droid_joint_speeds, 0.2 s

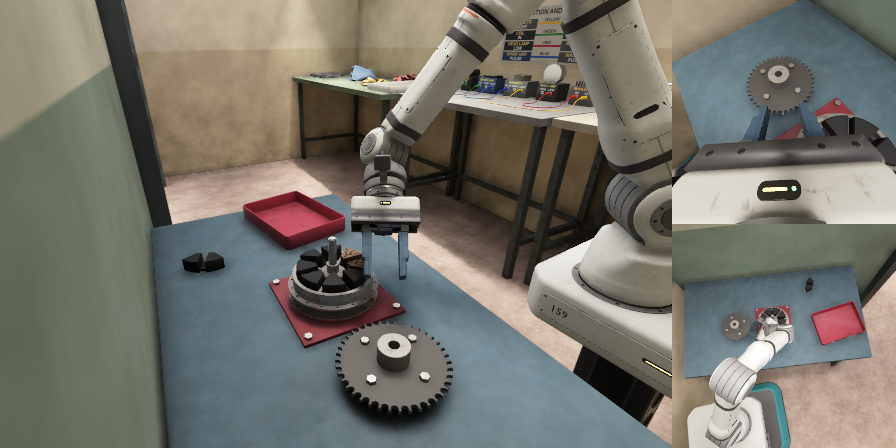R joints 44 25 120 58 63 39, 478 -169 105, 44 63 -64, 82 -57 0, 43. Torso joints 386. Camera 790 213 425, -45 -78 -44, -86 51 -1

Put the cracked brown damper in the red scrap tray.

[0.19, 0.28, -0.66, -0.70, 0.67, -0.06, 0.61, 0.000]
